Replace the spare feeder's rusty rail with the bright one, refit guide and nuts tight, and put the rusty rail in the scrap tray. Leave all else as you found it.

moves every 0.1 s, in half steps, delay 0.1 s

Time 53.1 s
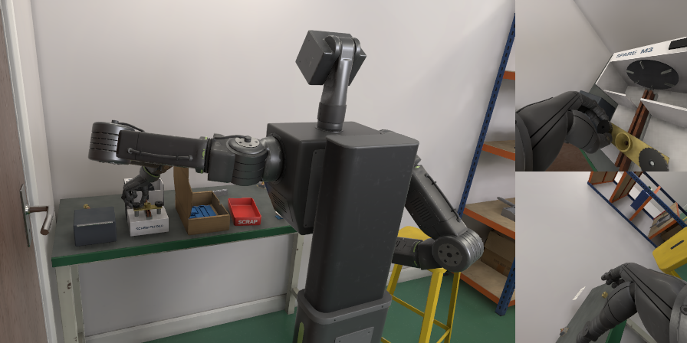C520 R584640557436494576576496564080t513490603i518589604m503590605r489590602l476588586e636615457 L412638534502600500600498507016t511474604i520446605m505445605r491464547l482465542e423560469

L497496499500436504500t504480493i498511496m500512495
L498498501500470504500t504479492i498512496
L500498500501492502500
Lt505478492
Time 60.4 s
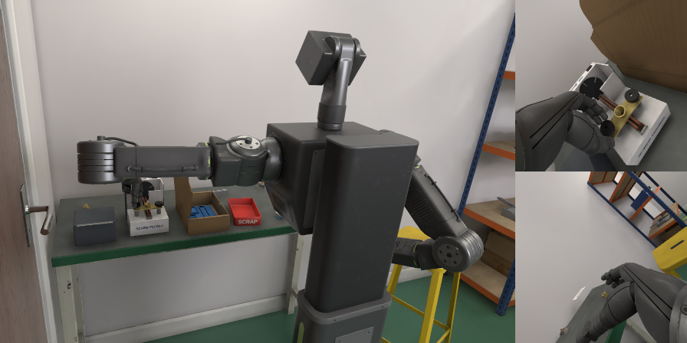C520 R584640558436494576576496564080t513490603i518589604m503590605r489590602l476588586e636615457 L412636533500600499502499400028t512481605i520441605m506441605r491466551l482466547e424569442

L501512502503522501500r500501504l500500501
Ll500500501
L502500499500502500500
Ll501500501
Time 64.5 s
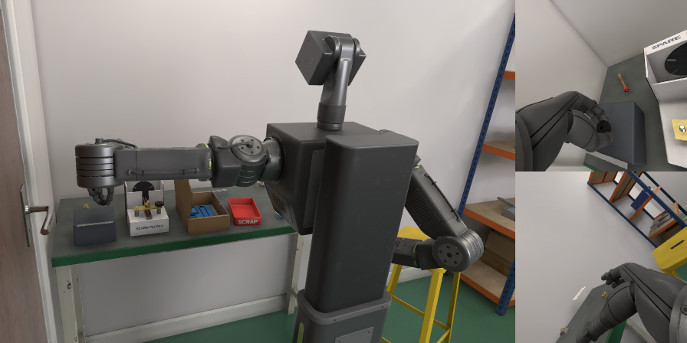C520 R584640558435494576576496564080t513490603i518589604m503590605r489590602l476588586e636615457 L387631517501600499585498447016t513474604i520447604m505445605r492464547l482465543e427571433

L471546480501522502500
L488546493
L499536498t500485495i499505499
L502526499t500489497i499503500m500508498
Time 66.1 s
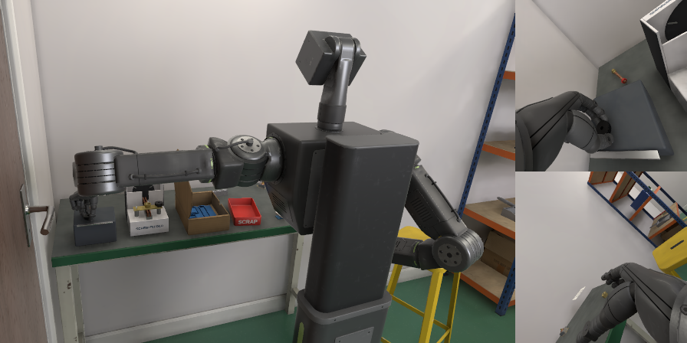C520 R584640558436494576576496564080t513490603i518589604m503590605r489590602l476588586e636615457 L382641514500600500577499436020t513476604i520445605m506443605r492464547l482465543e427572433

hold
Lt500506500m500496500
Lt500505500i500498500m499497500
Li500498500
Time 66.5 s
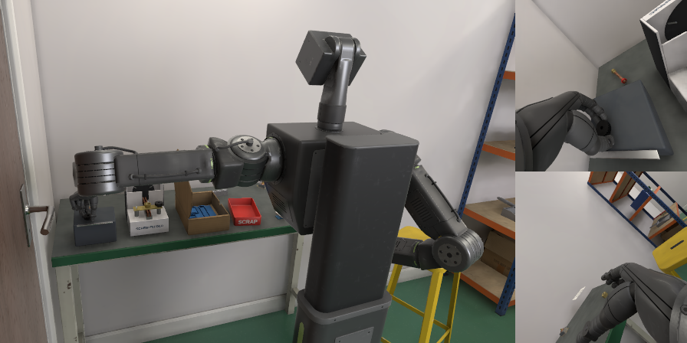C520 R584640558436494576576496564080t513490603i518589604m503590605r489590602l476588586e636615457 L382641514501600500577499436027t512480604i520443605m505439605r492464547l482465543e427572433

L502484499
L503464501i500498500m500499501
L514452507500512500500i500498501m501499501r500502508l501502507
L530452517500528500500t501493500i500502500m501502500
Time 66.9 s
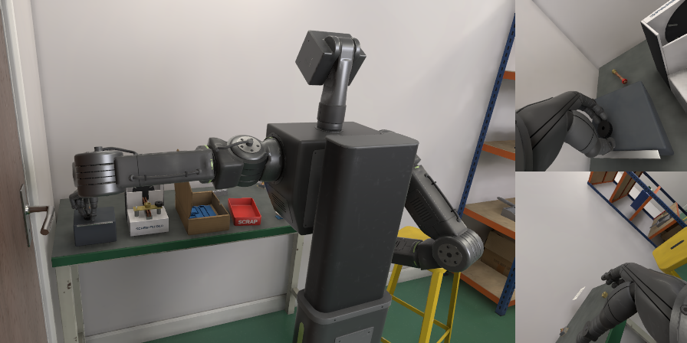C520 R584640558436494576576496564080t513490603i518589604m503590605r489590602l476588586e636615457 L382637514501600500576499435032t512483604i520440605m505437605r492465548l482465544e427572432

L554466530500554500500t500499501i500499501m500501500
L575478542500576500500t500496500i500502500m500503499
L591486553500590500500t500502500i500499500m500501500l500500501
L597488556502598499500i500499500
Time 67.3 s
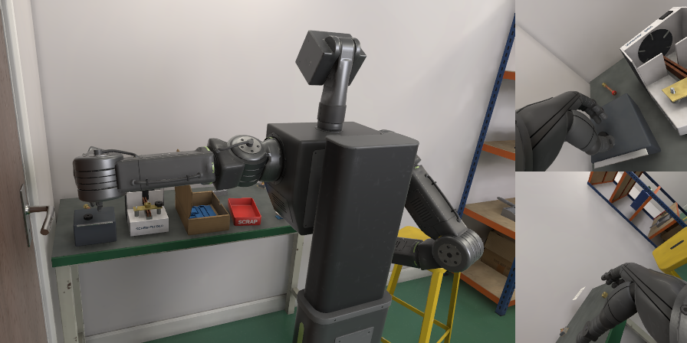C520 R584640558436494576576496564080t513490603i518589604m503590605r489590602l476588586e636615457 L393632520500600499546499411027t513480604i520441605m505439605r492466555l483467550e428572431

L598488558502600499500
L597490556502600499500
L598490558502600499500
L600490557499600498500
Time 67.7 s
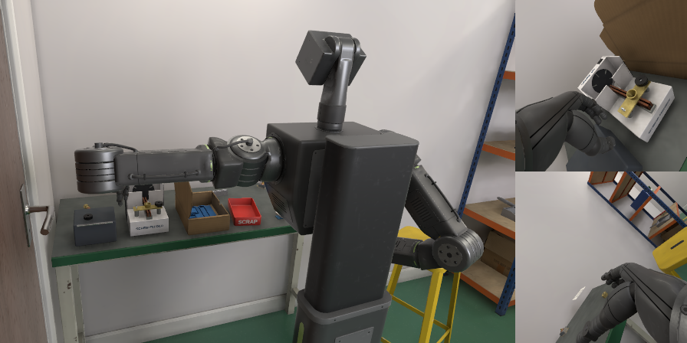C520 R584640558436494576576496564080t513490603i518589604m503590605r489590602l476588586e636615457 L409630529499600499489499401029t513481604i520440605m505439605r492466555l482467550e425569438

L597490556499598498500
L593490552499592498500
L576492544501576497500
L559494532501558497500
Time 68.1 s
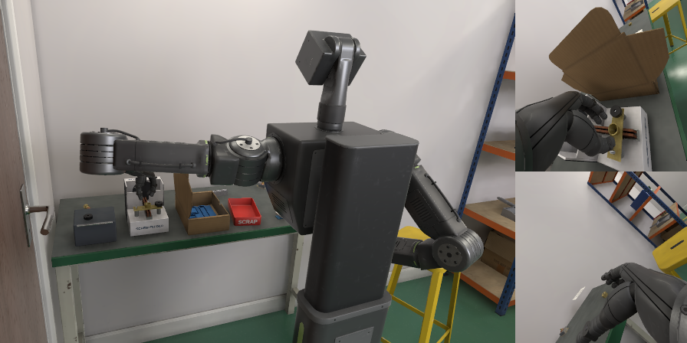C520 R584640558436495576576496564080t513490603i518589604m503590605r489590602l476588586e636615457 L425629538499600499439499421029t513481604i520440605m505439605r492466555l482467550e422565452

L535496519502534499500
hold
L507498501500504500500
hold
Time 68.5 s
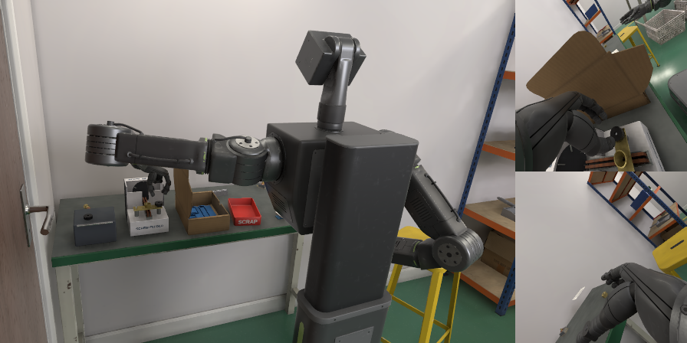C520 R584640558436495576576496564080t513490603i518589604m503590605r489590602l476588586e636615457 L429629541500600500427500431029t513481604i520440605m505439605r492466555l482467550e422564457

hold
L502498499500500500500
hold
L502498499
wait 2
L502518499t500499500i500501500m500501500
L503534501t500494499i500504499m500503499r500500499l500500499
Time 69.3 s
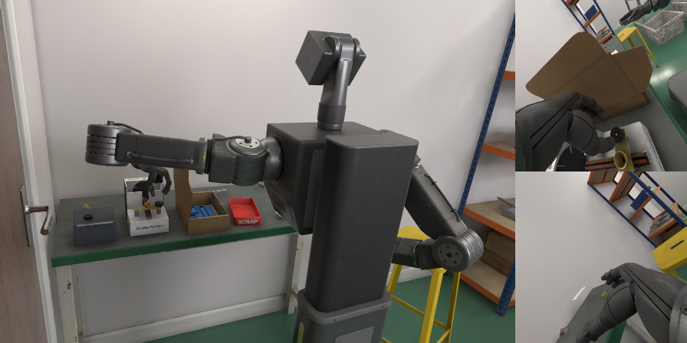C520 R584640558436494576576496564080t513490603i518589604m503590605r489590602l476588586e636615457 L429629541500600500427500431029t513481604i520440605m505439605r492466555l482467550e422565457

L503542501t500498500i500502500m500501500r500500501l500501500
L502536499t500501500i500499500
L502528499i500498501r500500501
L504522498i500499500
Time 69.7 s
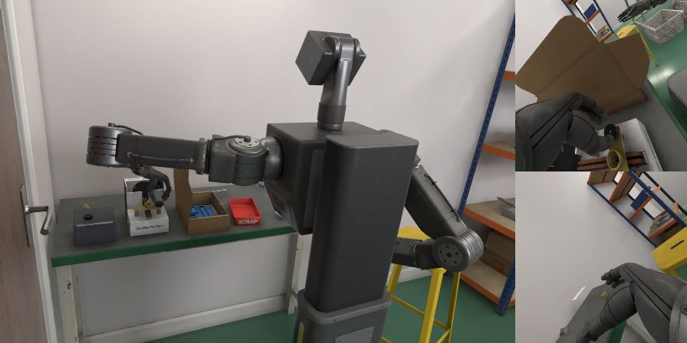C520 R584640558436495576576496564080t513490603i518589604m503590605r489590602l476588586e636615457 L429635541500600499427500431026t513479604i520441605m505441605r492467556l482468550e422567459

L502514499l500499500
L502506499
hold
hold
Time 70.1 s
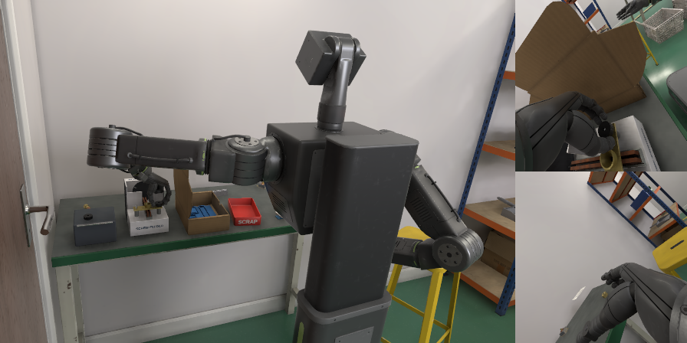C520 R584640558436495576576496564080t513490603i518589604m503590605r489590602l476588586e636615457 L429638541500600500427500431028t513481604i520441605m505441605r492467556l482467550e422567460

Lt500498500i500503500m500503500
L500498500500496500500t500496500i500505500m500505500
L500498500500490500500
L500498500502480499500t500496500i500505500m500505500
L502498499500454500500i500502499m500502499
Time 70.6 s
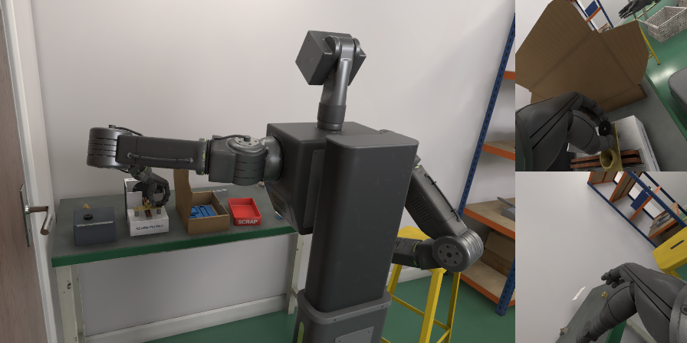C520 R584640558436495576576496564080t513490603i518589604m503590605r489590602l476588586e636615457 L429638541500600500433500426020t513478604i520445606m505446605r492467556l482467550e422567459

L501500497499424503500t501485496i499507498m500506497r500500498l500500498
L501500497499402503500t503475491i498512496m499510495e504504443
L504498498501394502500t504473489i498514495m499512495r500500497l501500498
L504498500502392499500t505474489i498516494m499513494l501500498
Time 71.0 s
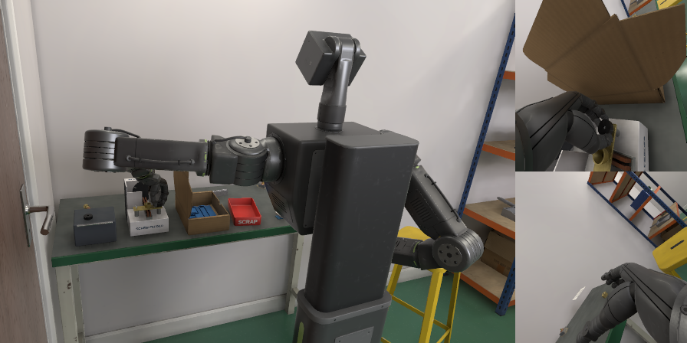C520 R585640558436494576576496564080t513490603i518589604m503590605r489590602l476588586e636616457 L428638541499600498474498403016t511475604i520446605m505447604r492467554l482467548e423567450

L504496500504396498500m500513495r500500498
L503496501504424500500r500500498l500500498
Lt507475490i496515495r500500498l500500498
Lt508477491i496513496m499512495r500500498
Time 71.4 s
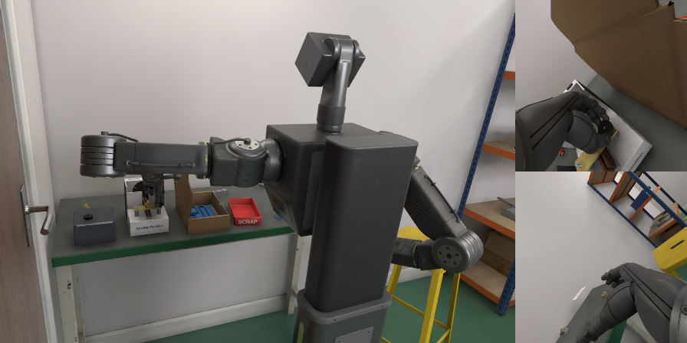C520 R584640558436494576576496564080t513490603i518589604m503590605r489590602l476588586e636616457 L429638541500600500523500403015t510475604i521447605m506447605r492467551l482467546e423568448

Lt508479492i497512496m499511495r500500498l500500498
Lt507482494i498510497m499509497r500500498
L503498501500502500500t505487496i499508498m500506498
L504496503500512500500t501495499i499503499m500502499r500500501l500500501
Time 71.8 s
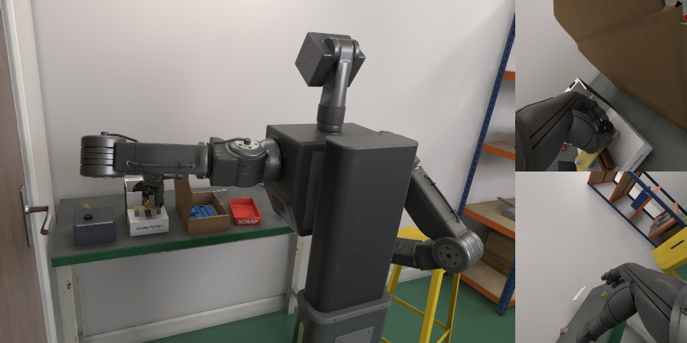C520 R584640558436494576576496564080t513490603i518589604m503590605r489590602l476588586e636616457 L428638541500600501522501403017t512476604i520446606m505447605r492467549l482467544e423568448

L505494502498526501500t499500500i500499500m500499500
L504490500497556499500t499501500m500498500
L504486498498584501500i500498500m500498500
L502482499500606500500t500501500i500498500m500498500
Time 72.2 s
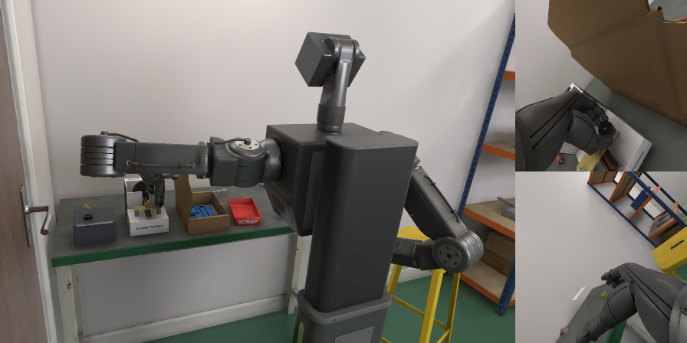C520 R584640558436495576576496564080t513490603i518589604m503590605r489590602l476588586e636616457 L429637541500600499488499401021t511478604i520444606m505444606r492467551l482467545e423568448

L503478501502618499500t500504500i500496500m500496500r500500501l500500501
L504480503502628499500t501504500m500496499r500500503
L504486505501636497500t501503500i500498500m500497500l500500502
L504492505501638497500t501501500r500499503l500500502
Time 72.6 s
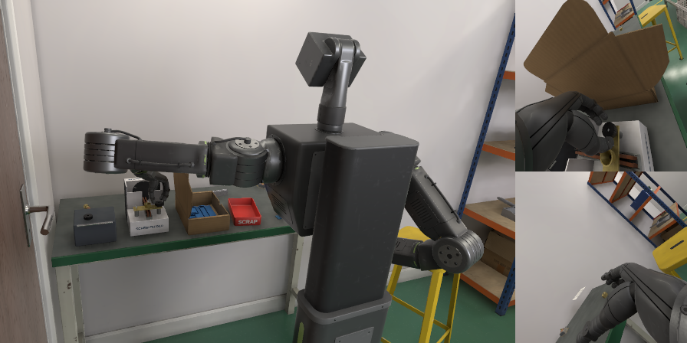C520 R584640558436494576576496564080t513490603i518589604m503590605r489590602l476588586e636616457 L429634541499600499423499436028t512481604i520441606m505440605r492467553l482467547e422568457

L505500502501630497500t501500500r500500502l500500502
L506506499501622497500e512504607
Re499496503 L505514497500600500500r500500501l500500501e516484601
L504522498498576501500l500500502e522468589
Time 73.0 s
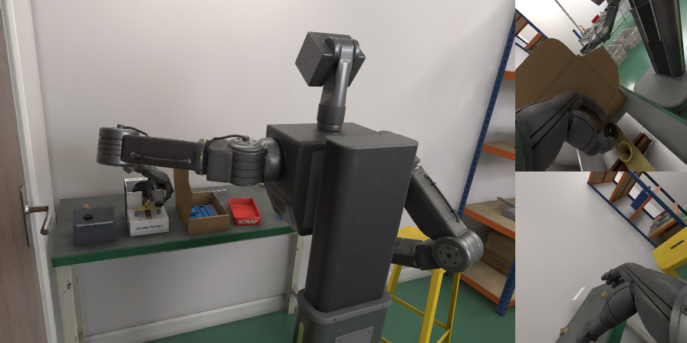C520 R584640558436495576576496564080t513490603i518589604m503590605r489590602l476588586e636615457 L429635541501600501400501493028t512481604i520441606m505440605r492467555l482467549e424569475

L501520497499546503500e516470563
Le510480535
hold
hold
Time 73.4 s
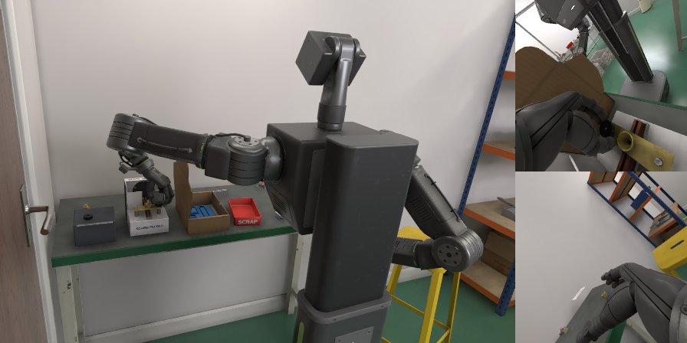C520 R584640558436495576576496564080t513490603i518589604m503590605r489590602l476588586e636615457 L429638541500600500401500513028t512481604i520441606m505440605r492466555l482467550e426565483

hold
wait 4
L504500498
hold
hold
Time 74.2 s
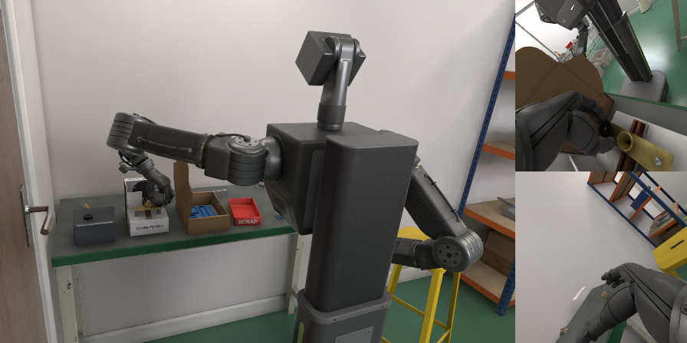C520 R584640558436495576576496564080t513490603i518589604m503590605r489590602l476588586e636615457 L429638541500600500401500513028t512481604i520441606m505440605r492466555l482467550e426565483

hold
L501498497t500497500i500505500m500504500
L500498496500496500500t500495500i500506500m500505500
L500498496500492500500i500506500m500505500
L501498497500480500500t501500500i500502500m500502500
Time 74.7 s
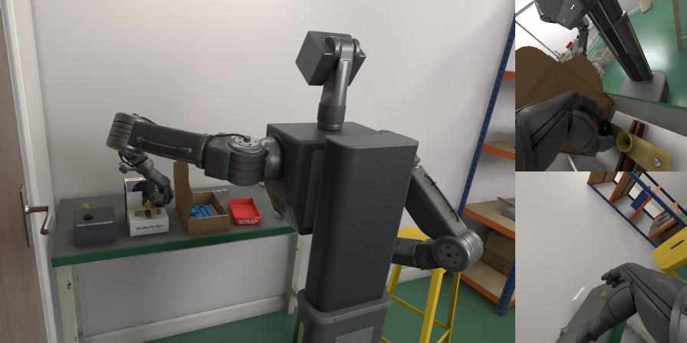C520 R584640558436495576576496564080t513490603i518589604m503590605r489590602l476588586e636615457 L429638541500600500401500510021t512479605i520446606m505445605r492466555l482467550e425565482

L502498499500448500500t501492498i499504498m500503498l501500499
L502498499500412500500t502483495i499508497m500507497r500500498l501500498e480516414
L501498497500386500500t501487497i499506498m500505498
L501496497500376500500t503485496i499507498r500500497l500500498
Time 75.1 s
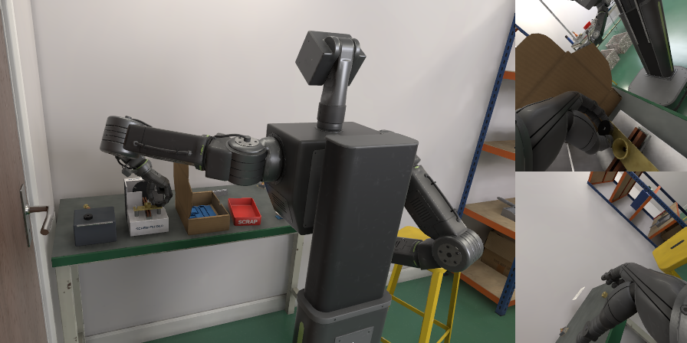C520 R584640558436495576576496564080t513490603i518589604m503590605r489590602l476588586e636615457 L429638541499600499408499461017t510476604i520447605m505447604r492466554l483467548e423566471

L503496496500374500500t505483495i498509498m499505498l500500498
L504498498502374499500t506481494i498511497m499508497r500500498e499504399
L504498498503380501500t506480493i498512496m499509496r499500498l500500498
L504498498503386501500t506477491i498514495m500510496r499500498e504510432
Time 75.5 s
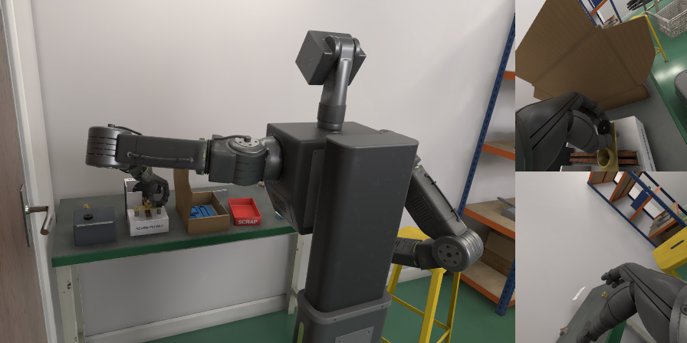C520 R584640558436494576576496564080t513490603i518589604m503590605r489590602l476588586e636615457 L429638541499600498450498413016t510475604i520446606m505447604r492467551l482467547e422567454

Re499500498 L505498497502390499500t506479492i498513495m500509496r500500498l500500498e506516451
L506498499502390499500t506481493r500500498
L504496500503406501500t506483494i498511496m500508497r500499498l500499498
L504496500504440503500t507484495m500508497
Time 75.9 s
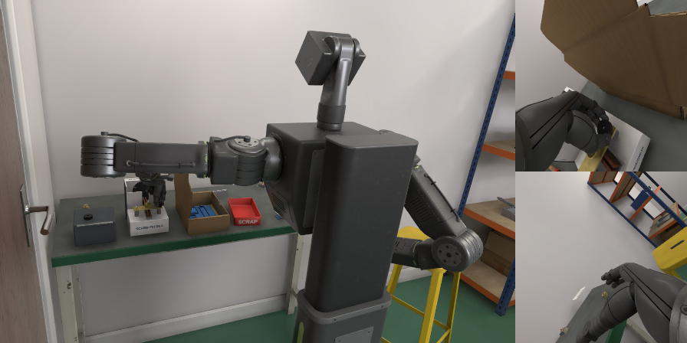C520 R584640558436495576576496564080t513490603i518589604m503590605r489590602l476588586e636615457 L429638541500600499516499401016t510475604i520446605m505447604r492466549l482466544e423569448

Lt507485495i498510497m500507497
Lr500499499l500499499
Lt505485495
L504496500500500500500r500499499
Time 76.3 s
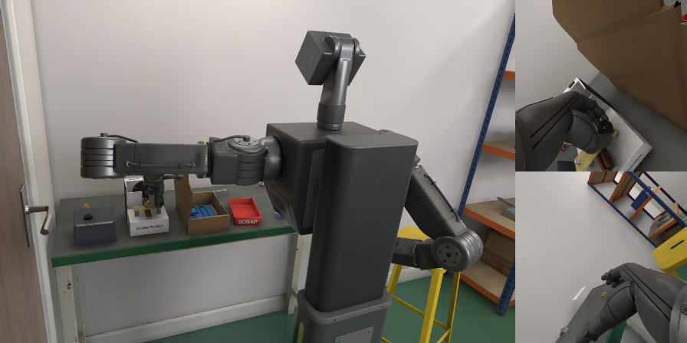C520 R584640558436495576576496564080t513490603i518589604m503590605r489590602l476588586e636615457 L429638541500600500523500403017t511475604i520446605m505447604r492465547l482465543e423569448

Li498511496r500499499
Lt505484495
L504496500500506500500t503491497i499506498m500504498
L504494500500516500500t500499500i500501500m500501500
L506492499500538500500t500501500i500499500m500499500r500501501
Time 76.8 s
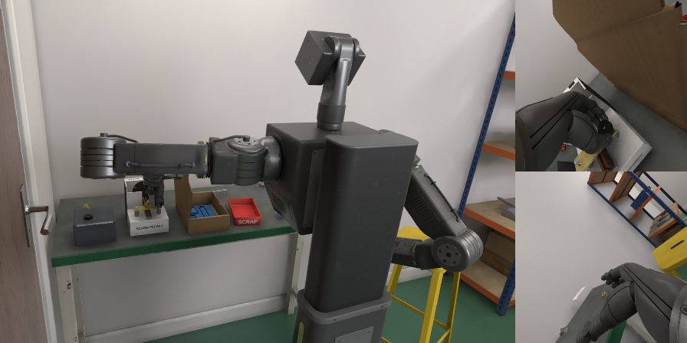C520 R584640558436495576576496564080t513490603i518589604m503590605r489590602l476588586e636615457 L429638541501600500520500402018t511476604i520445605m505447604r492464547l482465543e423569448

L506488499498568501500t500501500i500498500m500498500
L504484500498594501500t501501500i500498500m500498500
L503480501500612500500t500502500i500498500m500498500
L503478501502622499500t500503500i500498500m500498499
